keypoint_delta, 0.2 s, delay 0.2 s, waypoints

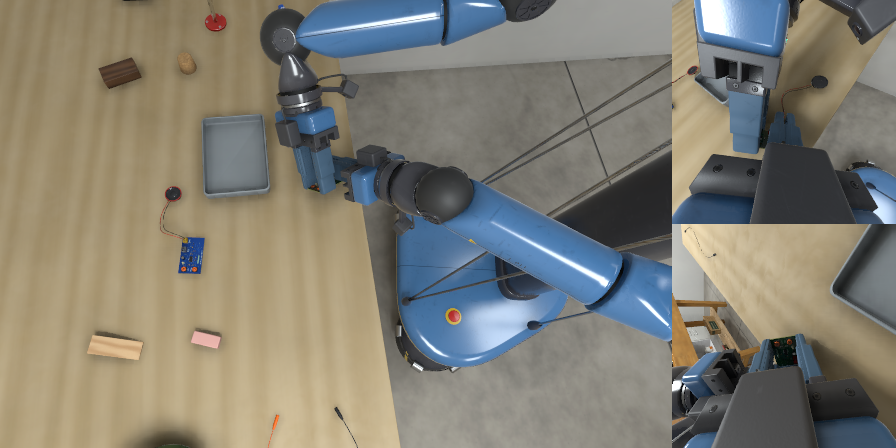R 12 617 280, 23 70 -67, -61 64 46, 34. L 37 622 314, -63 61 48, 75 31 58, 3. Camera 650, 6 95 32, 100 -7 0

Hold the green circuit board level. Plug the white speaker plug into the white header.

R498500499497506505507495496 L499499501505505500498503494
